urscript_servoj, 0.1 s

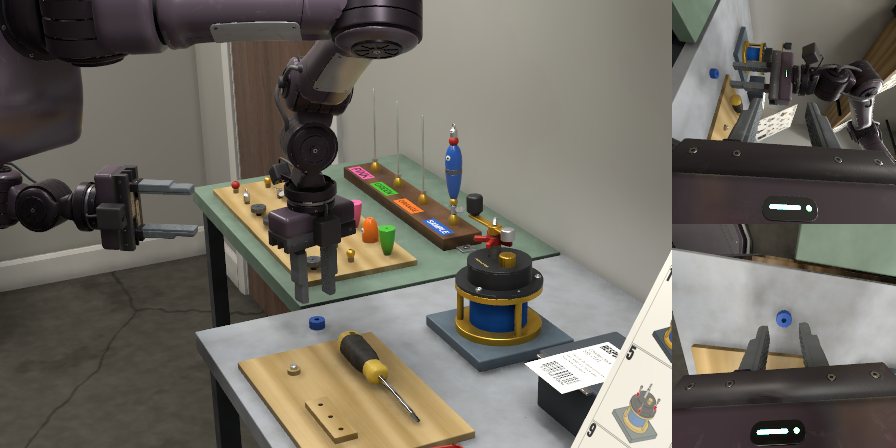R joints 92 55 -123 115 -61 -12 -111, 374 -243 58, 0 0 -100, 98 -22 0, 33. L joints -38 14 -22 119 -34 7 81, 297 -78 159, 51 -86 0, 0 0 100, 50. Torso joints 786. Base. Camera -629 -1207 693, 69 63 -36, 67 -75 -4
servoj([1.6069, 0.9613, -2.1498, 2.0063, -1.0605, -0.2036, -1.9374]) # right
rq_move(178) # right
servoj([-0.6606, 0.2388, -0.3850, 2.0750, -0.5915, 0.1256, 1.4148]) # left
rq_move(140) # left
set_torso([0.786])
set_base([0.000, 0.000, 0.0000])

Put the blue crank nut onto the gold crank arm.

servoj([1.5358, 0.9413, -2.1441, 1.9564, -1.0140, -0.2360, -1.9690]) # right
servoj([-0.6629, 0.2393, -0.3846, 2.0821, -0.5913, 0.1222, 1.4174]) # left
set_torso([0.784])
set_base([0.000, 0.000, 0.0002])
